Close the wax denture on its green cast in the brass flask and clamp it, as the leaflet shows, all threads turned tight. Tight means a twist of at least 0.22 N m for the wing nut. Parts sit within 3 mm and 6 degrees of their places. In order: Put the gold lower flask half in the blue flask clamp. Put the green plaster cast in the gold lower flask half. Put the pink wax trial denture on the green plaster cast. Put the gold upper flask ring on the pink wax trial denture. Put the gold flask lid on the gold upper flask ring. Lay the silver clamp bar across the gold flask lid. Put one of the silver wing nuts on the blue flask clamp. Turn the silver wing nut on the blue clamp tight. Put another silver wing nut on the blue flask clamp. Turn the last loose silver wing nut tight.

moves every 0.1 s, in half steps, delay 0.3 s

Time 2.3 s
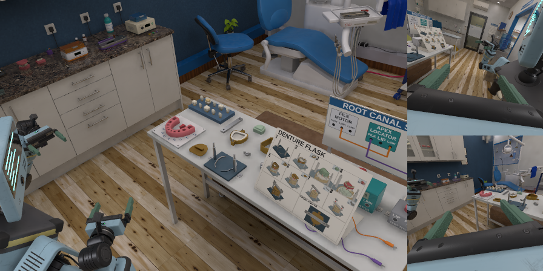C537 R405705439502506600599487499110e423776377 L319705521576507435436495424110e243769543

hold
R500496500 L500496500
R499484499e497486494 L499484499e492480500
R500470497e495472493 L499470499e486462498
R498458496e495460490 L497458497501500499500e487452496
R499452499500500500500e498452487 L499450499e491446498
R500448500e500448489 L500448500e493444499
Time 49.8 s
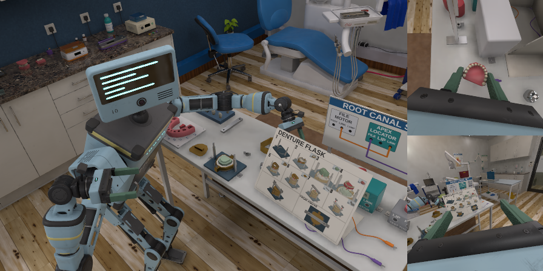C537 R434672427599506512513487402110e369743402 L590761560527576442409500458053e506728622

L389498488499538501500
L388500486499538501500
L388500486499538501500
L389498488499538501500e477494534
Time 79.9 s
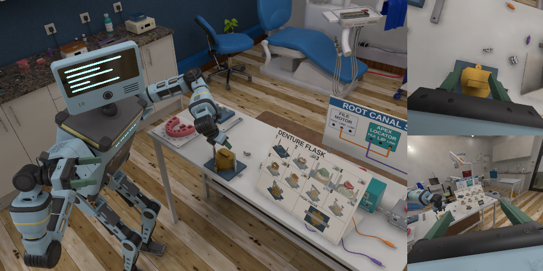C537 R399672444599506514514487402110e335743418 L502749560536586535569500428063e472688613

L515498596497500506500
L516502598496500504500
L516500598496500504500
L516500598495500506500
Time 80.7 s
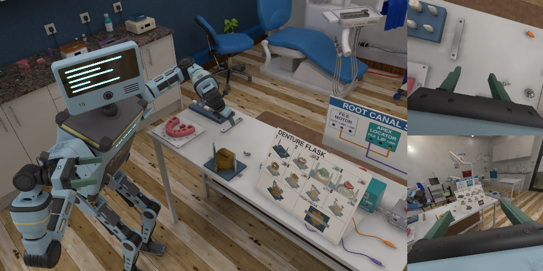C537 R400672444599506514515487402110e335743418 L509747602530591528569500428063e461691654

L515528593497500506500
L512544579499500504500
L508558559497500503500
L506558535
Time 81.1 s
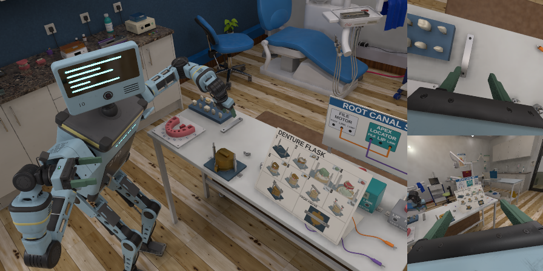C537 R399672444599506514515487402110e335743418 L512749623527593525569500427063e452697669

L503550514
L500532503
L500514500
hold
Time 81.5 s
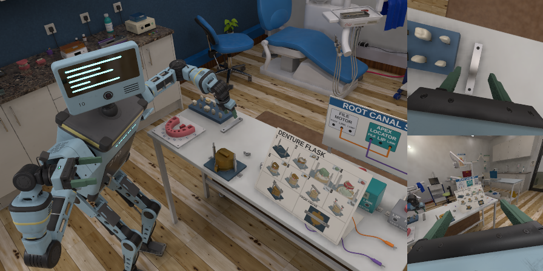C537 R400672444599506514514487402110e335743418 L514761634524594523569500427063e446703675

hold
hold
L506522505500500500481
L512544511e505504494
L513552512501498499500e507506493
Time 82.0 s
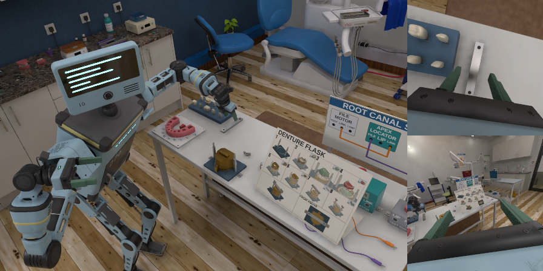C537 R400672444599506514514487402110e335743418 L514764634525594524569500427063e447704675

L510548509e508506494
L504540504
L501526501
L500516500
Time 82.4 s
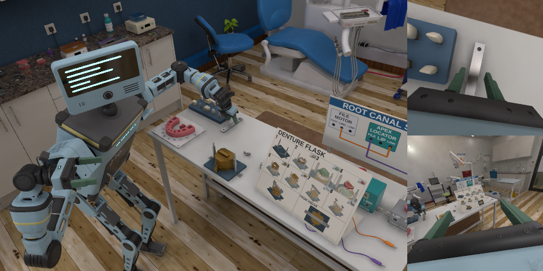C537 R400672444599506514514487402110e335743418 L516773636525594524569500428044e448705674

L500504500
hold
hold
L500500500500500500460
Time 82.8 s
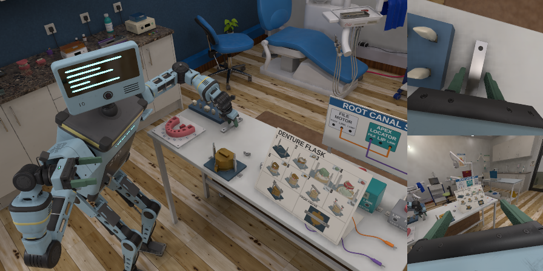C537 R400672444599506514514487402110e335743418 L517778636525594524569500428044e449706673

L500500500500500500460
L500500500500500500465
hold
hold
hold
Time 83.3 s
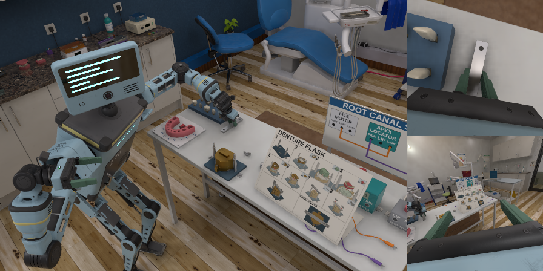C537 R400672444599506514514487402110e335743418 L517778636525594524569500428026e449706673

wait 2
L500462500
L500424497499502501500
L500398489497506500500
L496392478500510500500
L497400459500520500500e502466491
L496418442500530500500e508470488
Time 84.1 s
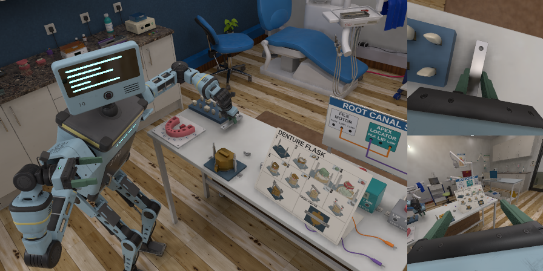C537 R400672444599506514514487402110e335743418 L517770636525594524569500427026e447705674

L494444435500536500500e512476484
L496468431500538500500
L494484429500538500500
L493490428499538499500
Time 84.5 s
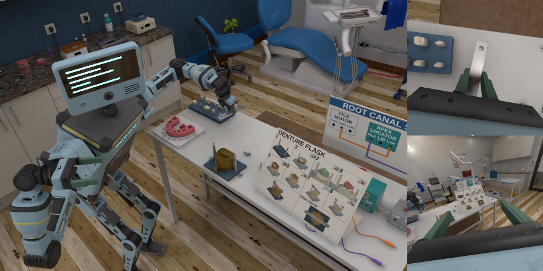C537 R400672444599506514514487402110e335743418 L516750628528594519557500418026e448699673

L491496430500538500500
L491498430500538500500
L493500431499538501500
L494498429497538500500
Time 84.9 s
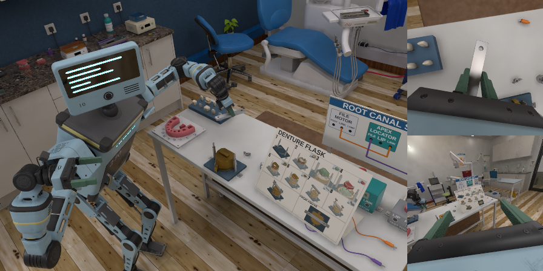C537 R400672444599506514514487402110e335743418 L515746613533594510532500405026e451696669

L493496428499538499500e517486475
L490498428500538500500
L491496430500538500500
L490498431500538500500
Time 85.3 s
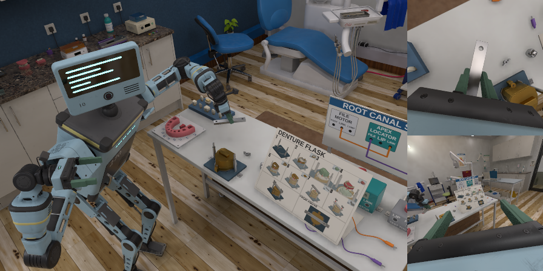C537 R400672444599506514514487402110e335743418 L513746598534594500503499400026e455695664

L488496430499538499500
L490498431499538501500
L491496430499538501500e520488461
L490498431500536500500
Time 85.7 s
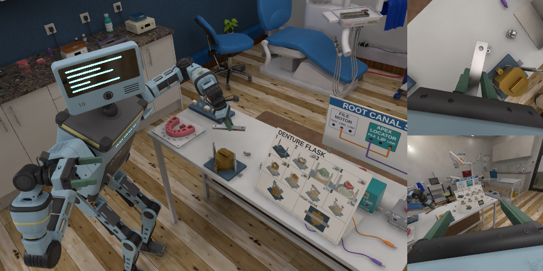C537 R400672444599506514514487402110e335743418 L511746582533594490474499403026e460693657

L489498433499536499500
L490498437499534499500
L492496447500530500500
L494496459500522500500
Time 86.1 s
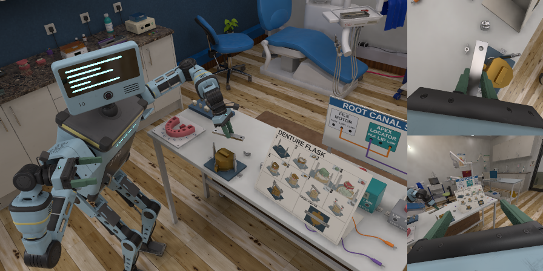C537 R400672444599506514514487402110e335743418 L509746567528594481448499415026e464691649

L495498476500514500500
L497498489
L498498496500502500500
L500498497500502500500
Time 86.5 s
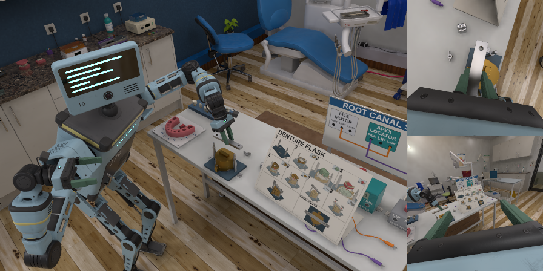C537 R400672444599506514514487402110e335743418 L507746555523594475430498428026e468692641

L499498499
hold
hold
hold
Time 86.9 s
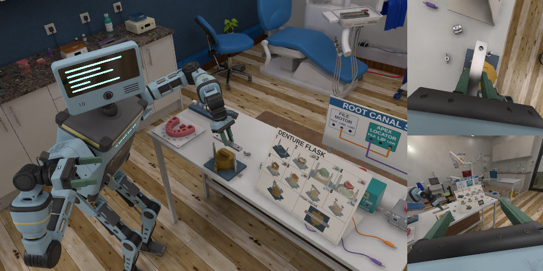C537 R400672444599506514514487402110e335743418 L507746554523594474428498431026e468692640

L499496499
L496498496
L493498493
L491498492
L491498492
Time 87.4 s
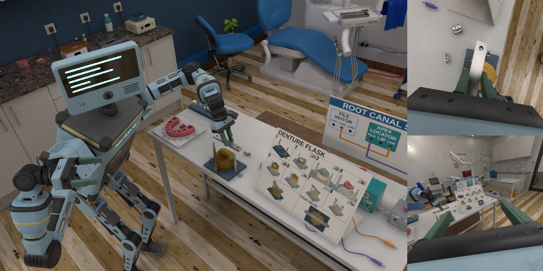C537 R400672444599506514514487402110e335743418 L506746553523594474428498431026e468692640

L493498493
L493498493
L493498493501500499500
L491498492
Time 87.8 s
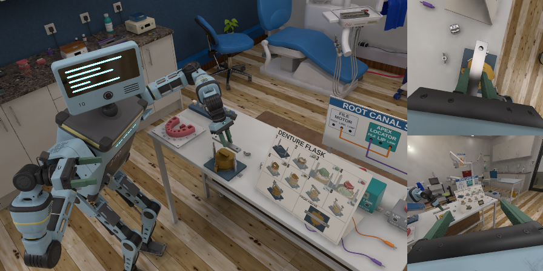C537 R400672444599506514514487402110e335743418 L505746552523594474428498431026e469692639

L491498492
L493496493
L493498493
L493500493e500492494
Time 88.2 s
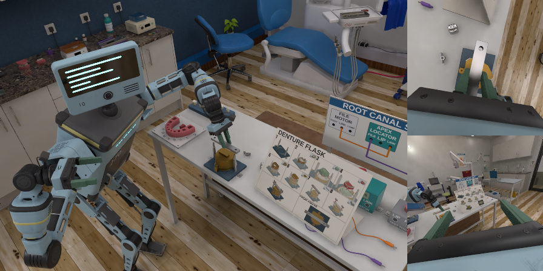C537 R400672444599506514514487402110e335743418 L503746550523594475428499431026e469691638

L493502493
L496502496
L499508499
L500508500
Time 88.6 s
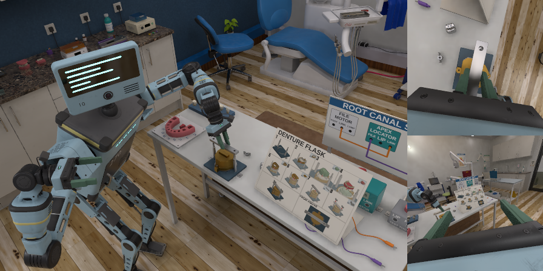C537 R400672444599506514514487402110e335743418 L502746549523594475428499431026e469691637

L500508500
L499508501
L499506501
L500504500
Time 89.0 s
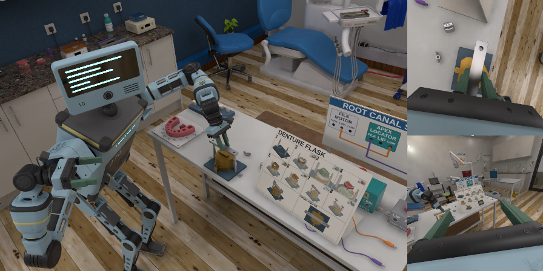C537 R400672444599506514514487402110e335743418 L501748548523594475428499431026e469691636

L500500500
hold
hold
L500500500
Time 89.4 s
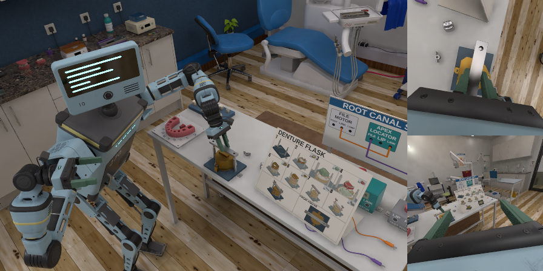C537 R400672444599506514514487402110e335743418 L501749548523594475428499431026e470692636

L500504500503500500500
L501506501
L500508500
L500508500
L500508500
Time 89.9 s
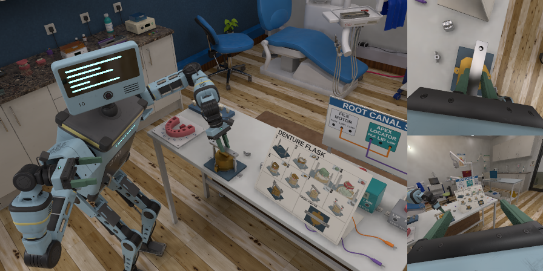C537 R400672444599506514514487402110e335743418 L501750548523594475428500431026e470692636

L500506500
L500508500
L500508500
L500508500
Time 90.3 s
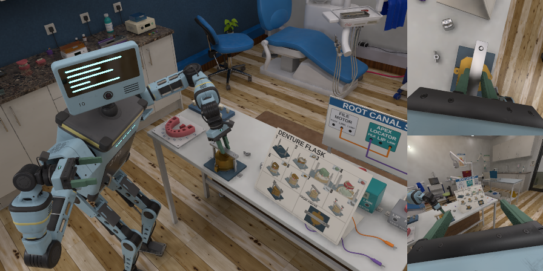C537 R400672444599506514514487402110e335743418 L502752548523594476428500431026e470693636

L500508500
L500508500
L500508500
hold
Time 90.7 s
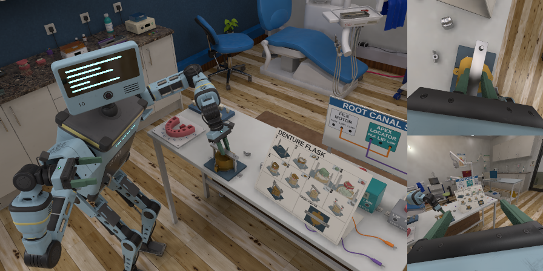C537 R400672444599506514514487402110e335743418 L502755548523594476428500431026e470694636

L500498500500500500500
hold
hold
hold
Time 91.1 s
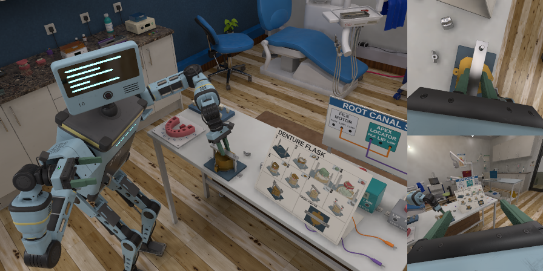C537 R399672444599506514514487402110e335743418 L502755548524594475428500431026e470694636

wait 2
L500500500501500501511
hold
L499502499
hold
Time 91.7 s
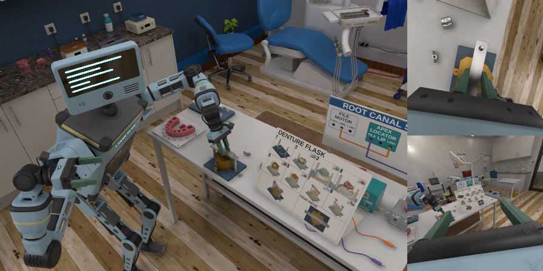C537 R400672444599506514514487402110e335743418 L502755548524594475428500431028e470694636

hold
L504476504501490501523
L510456509502480504500
L516462512502472504500
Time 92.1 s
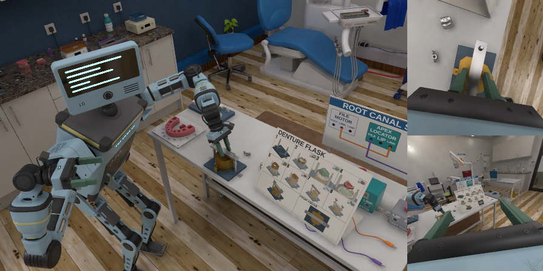C537 R400672444599506514514487402110e335743418 L502755548523594476428500431037e470694636

L519482515503466506500
L521492516503462506500
L519498518503462506500
L519500518503462506500
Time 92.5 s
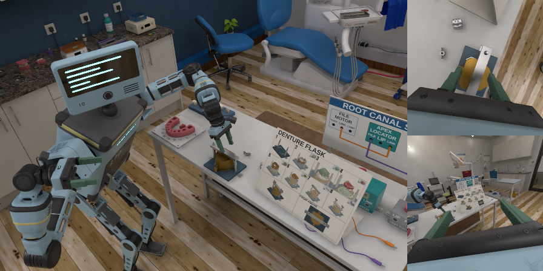C537 R399672444599506514514487402110e335743418 L504748550524595481440499420060e470691635

L521500516503464506500e501488484
L519500515502464507500
L519500515502462507500
L518500516502462507500
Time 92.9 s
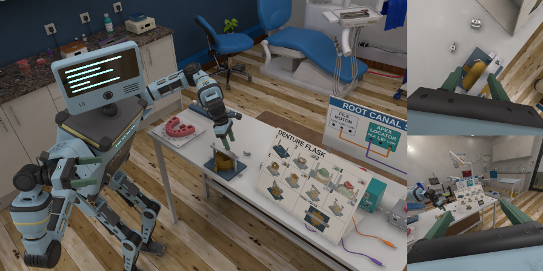C537 R400672444599506514514487402110e335743418 L509748554524597490466499406060e470690632

L518500516500464506500
L519500515500464506500
L519500515499462507500
L518500513499462507500
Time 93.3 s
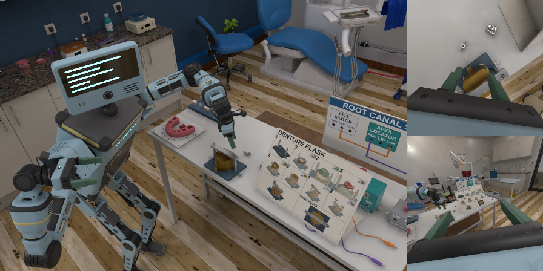C537 R400672444599506514514487402110e335743418 L513748557520598498493499400060e471689629

L518500513499464507500
L518500513497464506500
L518500513497464506500
L518500513497464506500
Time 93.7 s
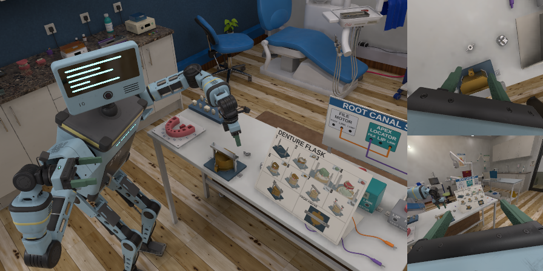C537 R400672444599506514514487402110e335743418 L517748560515599502522499402060e471689627

L519500512497462506500
L518500513497462506500
L518500513496464504500
L519502512496464504500
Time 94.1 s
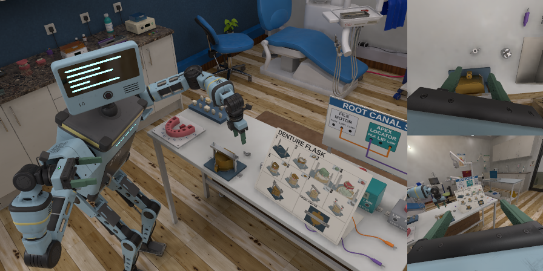C537 R400672444599506514514487402110e335743418 L521748563509600504548499412060e472690624

L519506512496464504500e502500489
L519516512496464504500
L519528512494464503500
L515556511494470503500
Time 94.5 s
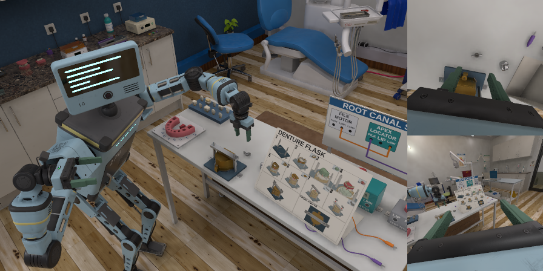C537 R400672444599506514514487402110e335743418 L525748566504600503571499429060e473692623

L513578509497478503500
L509580505499486501500
L503562500
L500536500
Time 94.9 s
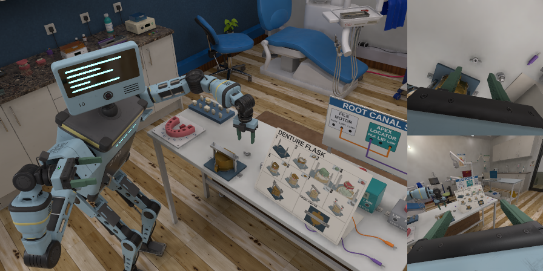C537 R399672444599506514514487402110e335743418 L529758568500600500586500448060e473695622

L500514500
L500504500
hold
hold
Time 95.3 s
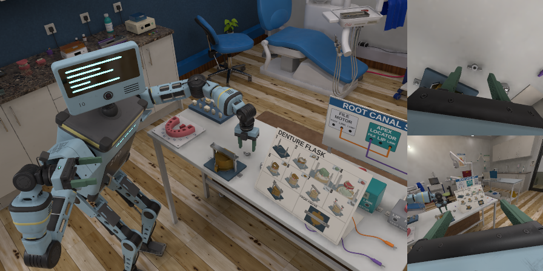C537 R400672444599506514514487402110e335743418 L529769569500600500588500452060e475702621

L499522501500502500496
L499542501
L499544501
L500530500
L500516500
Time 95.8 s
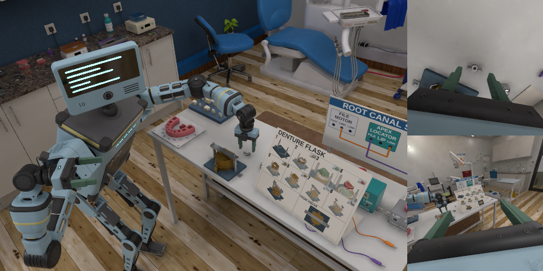C537 R399672444599506514514487402110e335743418 L529771569500600500588500452056e475703621

hold
hold
hold
L500500500500500500460
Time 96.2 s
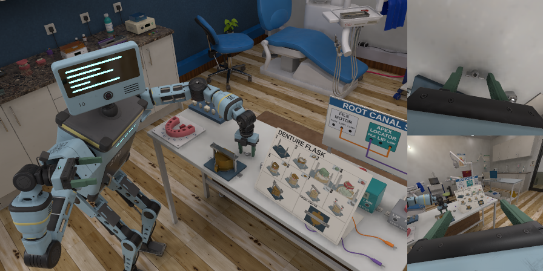C537 R400672444599506514514487402110e335743418 L529778569500600500587500451056e475706621

L500500500500500500460
L500500500500500500460
L500500500500500500490
L500500500500500500490
L500500500500500500490
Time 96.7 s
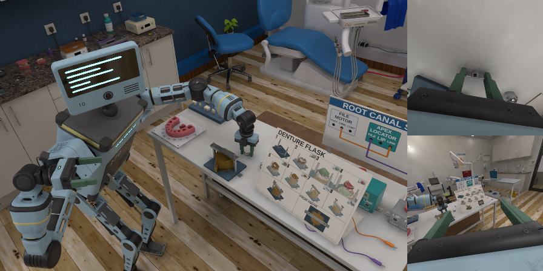C537 R400672444599506514514487402110e335743418 L529778569500600500587500451039e475706621

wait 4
L500466500
L499432499
L493412499500502500500
L487408499501506501500
L477406495501510501500e488446510
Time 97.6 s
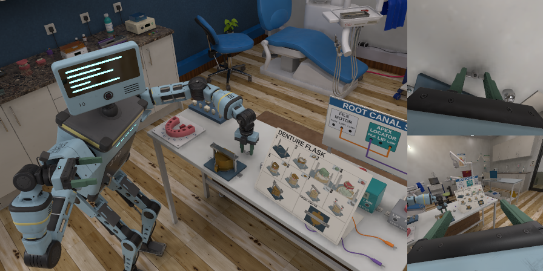C537 R400672444599506514514487402110e335743418 L529773569500600500587500451039e475705621

L463412493500516500500
L446428491499522501500
L432446489500528503500
L426466486500534503500
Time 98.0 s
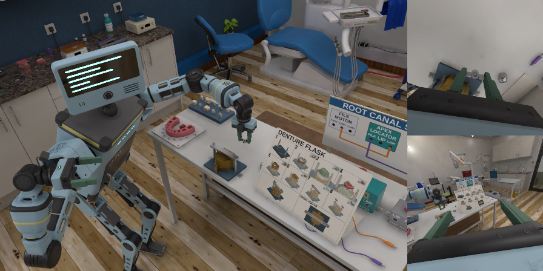C537 R400672444599506514514487402110e335743418 L525753568500600500584500446039e473695624

L424482485500534503500
L423494486500534503500
L423500486501534501500
L427504488500532500500
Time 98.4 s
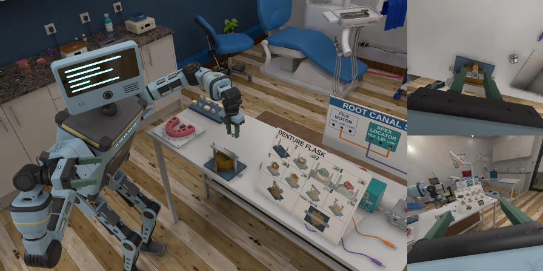C537 R400672444599506514514487402110e335743418 L510743566500600500570500429039e470688630

L433506487499530501500
L444510490500526503500
L457514491500520503500
L474512495e499498501
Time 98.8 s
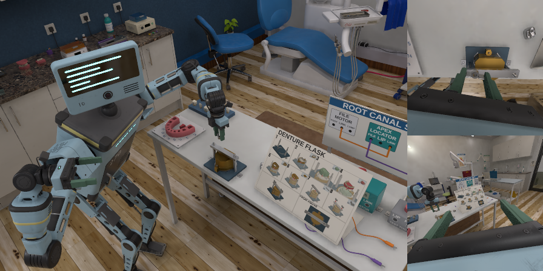C537 R400672444599506514514487402110e335743418 L494743563500600500550500414039e469687635

L489510498500504500500
hold
L500504500
L500504500
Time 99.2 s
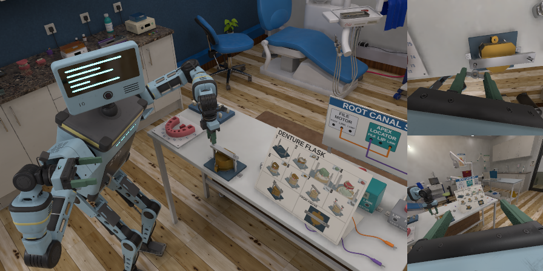C537 R400672444599506514514487402110e335743418 L486745562499600500540501408039e468687636

hold
hold
hold
L503500503
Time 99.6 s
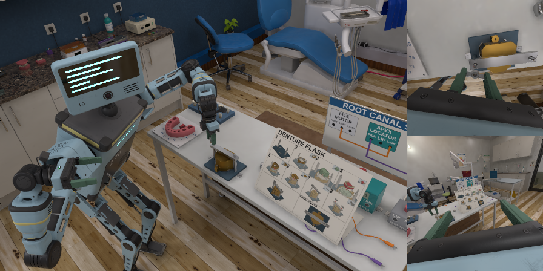C537 R400672444599506514514487402110e335743418 L486746561499600500539501408039e468687636

L507502504
L509504505
L509504505
L506504505499500499500
L504506504
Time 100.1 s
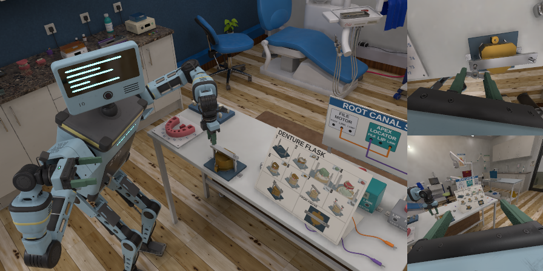C537 R400672444599506514514487402110e335743418 L487746562499600500539501408039e468687636

L503508503
L501510501
L500510500
L500510500
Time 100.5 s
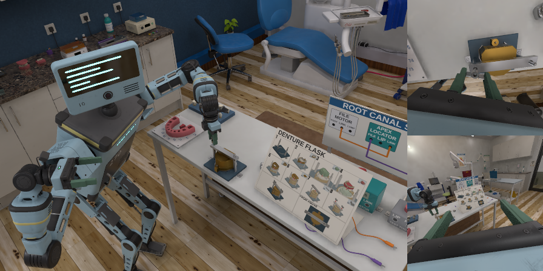C537 R400672444599506514514487402110e335743418 L488748563499600500539500408039e468688637

L500510500
L500510500
L500510500
L500512500
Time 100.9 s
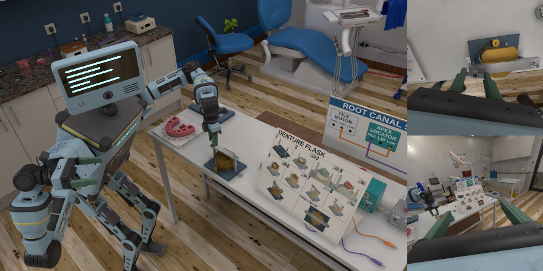C537 R400672444599506514514487402110e335743418 L488750563499600500539500408039e469689637

L501512499
L500500500
hold
hold
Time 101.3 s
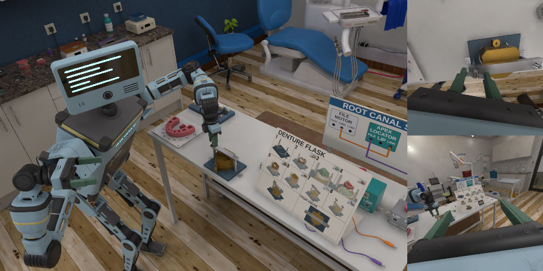C537 R399672444599506514514487402110e335743418 L488751563500600500539500408039e469690637

hold
hold
hold
L501500499500544500500
L501500499500588500500
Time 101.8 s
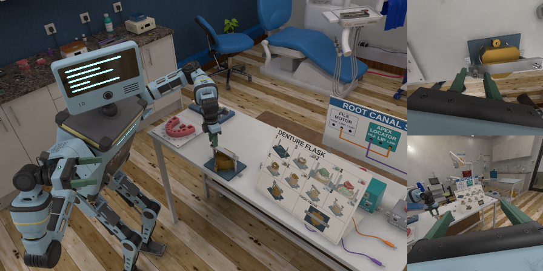C537 R400672444599506514514487402110e335743418 L488751563499600500539500408039e469690637

L500500500500602500500
L500502500500602500500e501504499
L500502500503604500500
L500502500503604500500
